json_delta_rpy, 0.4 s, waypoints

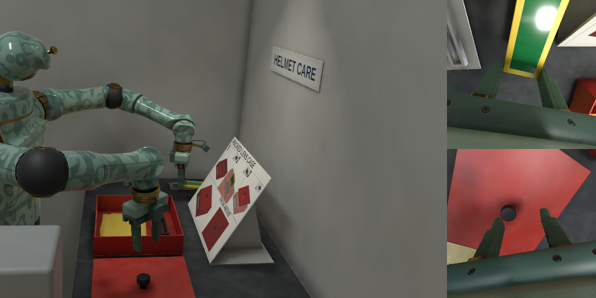R 482 -214 122, 7 7 -100, 67 74 10, 53. L 570 369 70, 2 0 -100, -9 -100 -1, 50. Base. Camera 531 -1320 704, 10 95 -28, 99 -8 9

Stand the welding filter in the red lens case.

{"right": {"position": {"x": -9.6, "y": 97.8, "z": 71.7}, "rotation": {"roll": 12.0, "pitch": -10.8, "yaw": -1.5}, "grip": 0.43}, "left": {"position": {"x": -59.4, "y": -22.0, "z": 76.7}, "rotation": {"roll": -2.8, "pitch": 2.4, "yaw": -4.3}, "grip": 0.27}}
